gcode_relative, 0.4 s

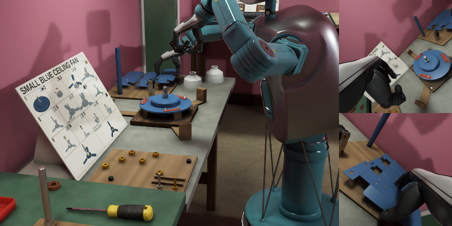R 560 -331 47, 10 -2 -100, 98 -19 10, 72, tips 15 4 125, 21 90 125, 4 90 125. L 466 230 273, 0 0 -100, -97 25 0, 11, tips 18 -28 106, 17 -66 108, 6 -43 74. Base. Camera 450 1633 616, 5 -93 -36, -100 -5 -2

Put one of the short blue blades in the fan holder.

T1 G91 G1 X-0.1 Y0.0 Z7.0 A0.0 B0.0 C0.0 S56.6
